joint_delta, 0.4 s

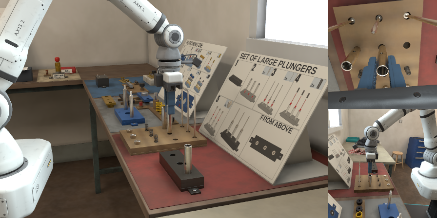R joints -21 24 105 0 51 11, 533 186 96, 0 0 -100, 18 -98 0, 17. Torso joints 363. Camera 403 -899 392, 10 96 -26, 99 -11 -2

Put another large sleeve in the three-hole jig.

R591447527500527410483
